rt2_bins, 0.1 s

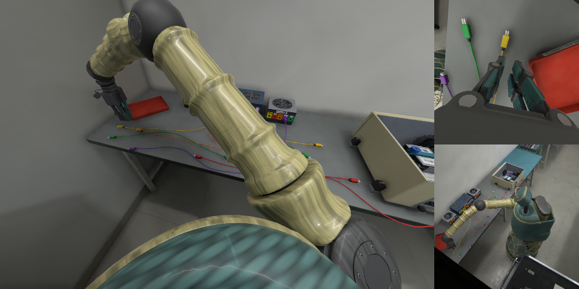R 914 110 71, -1 0 -100, 82 -58 -1, 18. Base. Head -27 46. Camera 122 -36 527, 61 -31 -72, -45 -89 0

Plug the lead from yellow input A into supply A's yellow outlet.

0 129 132 125 128 128 128 215 128 128 128 128 128
